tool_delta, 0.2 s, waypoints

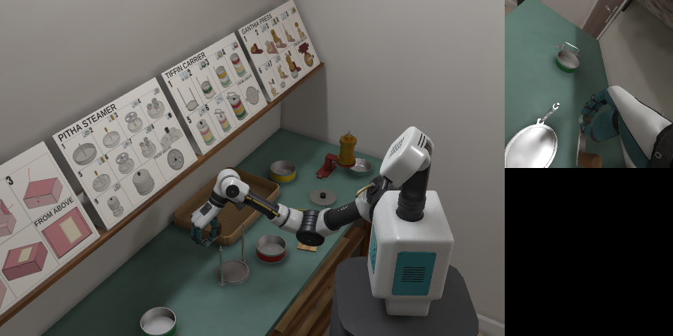R -158 1298 1452, 0 100 0, -84 0 -54, 14, tips 15 31 124, 24 59 125, 6 62 125, -10 43 55, -22 42 50. Base. Camera 1457, 0 57 82, 100 0 0

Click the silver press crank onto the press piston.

R499498500500500500486t502523491i498490497m500489495r500499500l500500500 B490481488
